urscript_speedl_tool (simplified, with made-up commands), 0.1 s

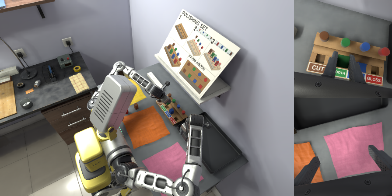R 217 913 432, 0 100 0, 48 0 -88, 110. L 144 1001 789, 50 82 29, 50 0 -87, 24. Base. Camera 1881, 0 78 63, 100 1 0

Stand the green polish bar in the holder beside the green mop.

right: speedl(in_tool([0.000, 0.000, 0.000, 0.00, 0.00, 0.00]), a=5)
right: rq_move(0)
left: speedl(in_tool([-0.051, -0.002, 0.061, 0.00, -0.10, 0.05]), a=5)
left: rq_move(207)
set_base([0.000, 0.000, 0.00])
